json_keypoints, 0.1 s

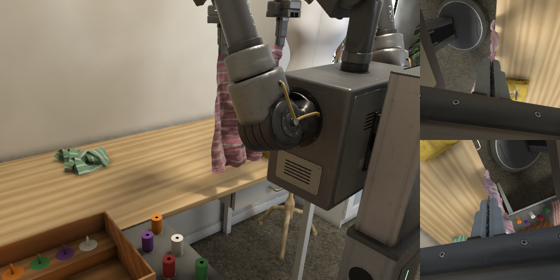R 362 -114 1257, -6 6 -100, -96 26 7, 2. L 389 100 1242, -7 2 -100, 97 -25 -7, 3. Base. Camera -348 790 1392, 69 -61 -39, -65 -76 4
{"right": {"points": [369.1, -121.6, 1376.9, 372.3, -117.0, 1256.6, 351.3, -111.3, 1258.2]}, "left": {"points": [397.3, 98.4, 1362.0, 399.8, 97.4, 1241.5, 377.7, 103.0, 1243.1]}, "base": [0.0, 0.0, 0.000]}

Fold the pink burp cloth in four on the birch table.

{"right": {"points": [358.8, -121.5, 1375.5, 357.7, -116.2, 1255.2, 338.3, -111.6, 1257.2]}, "left": {"points": [382.1, 101.6, 1358.5, 382.5, 100.8, 1237.9, 358.0, 106.4, 1240.4]}, "base": [-0.1, 0.0, 0.000]}
